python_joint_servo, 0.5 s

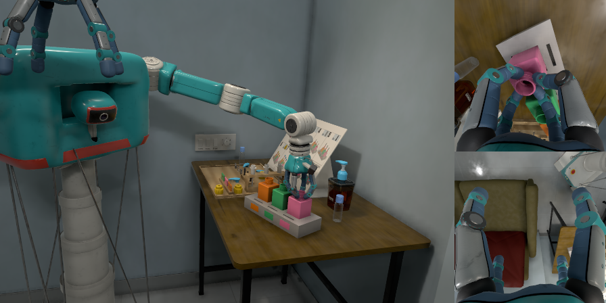R joints 110 63 -82 71 -68 106 123, 510 -320 1216, 0 0 -100, 0 100 0, 126, tips 0 -73 123, 72 0 123, 0 72 123, -72 0 123. L joints 68 39 -63 52 -106 81 -67, 605 320 858, 5 5 -100, -3 -100 -5, 18, tips 0 12 121, 21 0 123, 0 -20 123, -12 0 120. Torso joints 459. Base. Camera 895 -562 1222, -51 82 -26, 84 53 3
right.servo_j([1.919, 1.106, -1.426, 1.240, -1.193, 1.852, 2.148])
right.gripper.move(0.126)
right.move_thumb(0.000, -0.073, 0.123)
right.move_index(0.072, 0.000, 0.123)
right.move_middle(0.000, 0.072, 0.123)
right.move_ring(-0.072, 0.000, 0.123)
left.servo_j([1.182, 0.689, -1.103, 0.903, -1.844, 1.411, -1.178])
left.gripper.move(0.018)
left.move_thumb(0.000, 0.012, 0.121)
left.move_index(0.021, 0.000, 0.123)
left.move_middle(0.000, -0.020, 0.123)
left.move_ring(-0.012, 0.000, 0.120)
torso.move(0.459)
base.move(0.000, 0.000, 0.000)

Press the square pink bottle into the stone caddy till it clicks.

right.servo_j([1.920, 1.095, -1.428, 1.223, -1.195, 1.855, 2.142])
left.servo_j([1.173, 0.667, -1.111, 0.861, -1.842, 1.397, -1.200])
left.gripper.move(0.004)
left.move_thumb(0.000, -0.010, 0.105)
left.move_index(-0.016, 0.000, 0.097)
left.move_middle(0.000, 0.019, 0.094)
left.move_ring(0.019, 0.000, 0.096)
torso.move(0.458)
